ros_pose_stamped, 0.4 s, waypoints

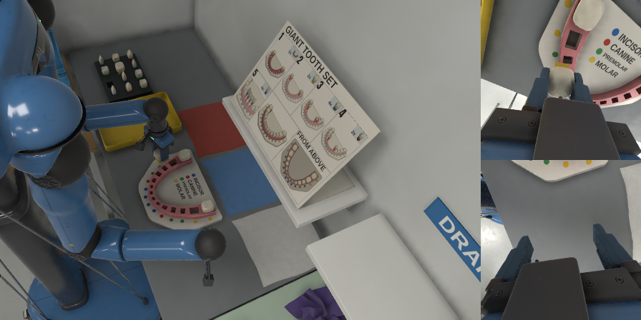R 340 -264 139, 2 36 -93, 100 -5 0, 94. L 331 120 115, 0 0 -100, 40 -92 0, 35. Base. Camera 163 -695 1252, 30 50 -81, 92 -38 10
right_pose: {position: {x: 0.3397, y: -0.2636, z: 0.1386}, orientation: {x: -0.714, y: -0.676, z: -0.132, w: 0.125}}
right_gripper: {position: 0.0940}
left_pose: {position: {x: 0.3308, y: 0.1203, z: 0.1149}, orientation: {x: -0.979, y: -0.206, z: -0.001, w: 0.000}}
left_gripper: {position: 0.0346}
base: {forward: 0.0000, left: 0.0000, turn_left: 0.000}

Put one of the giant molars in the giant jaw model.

right_pose: {position: {x: 0.3397, y: -0.2637, z: 0.1385}, orientation: {x: -0.714, y: -0.676, z: -0.133, w: 0.126}}
left_pose: {position: {x: 0.3612, y: 0.1210, z: 0.1004}, orientation: {x: -0.986, y: -0.166, z: -0.001, w: 0.001}}
left_gripper: {position: 0.0000}
base: {forward: 0.0001, left: 0.0001, turn_left: 0.000}
